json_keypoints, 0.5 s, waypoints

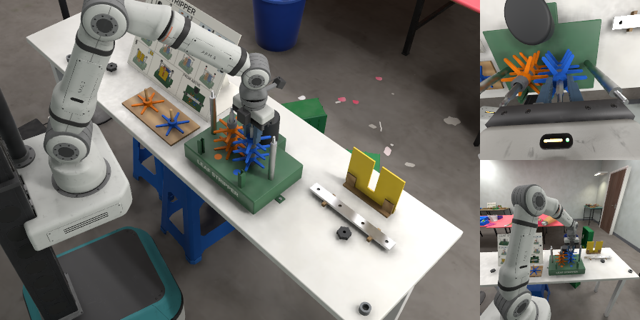R 500 -203 170, -1 0 -100, 24 -97 0, 27. Base. Camera -46 -1087 1252, 33 57 -75, 87 -49 1
{"arm": {"points": [500.4, -202.4, 290.3, 493.9, -179.9, 170.3, 505.2, -225.3, 170.2]}, "base": [0.0, 0.0, 0.000]}

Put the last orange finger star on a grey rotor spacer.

{"arm": {"points": [501.0, -202.7, 290.0, 492.8, -175.1, 170.1, 506.6, -230.2, 170.0]}, "base": [0.2, 0.0, 0.000]}
